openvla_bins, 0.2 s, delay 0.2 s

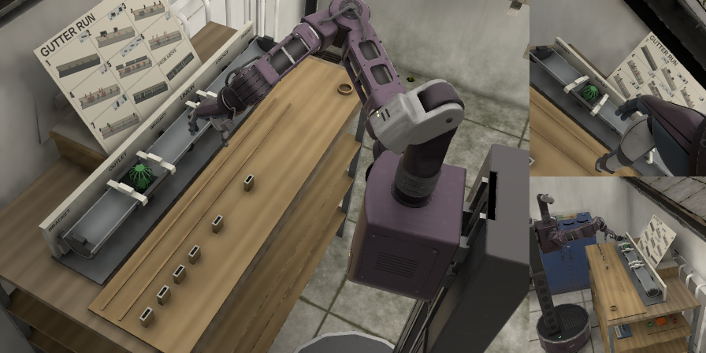R -123 -91 1250, -2 65 76, -87 -38 30, 68, tips 13 -1 105, 20 80 105, 5 80 105, -8 34 55, -18 33 50. Base. Camera 1116, 2 -66 -75

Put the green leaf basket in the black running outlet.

129 128 128 128 128 128 218 128 128 128 128 128 128 128 128 128 128 128 128 128 128 128 128 128 128
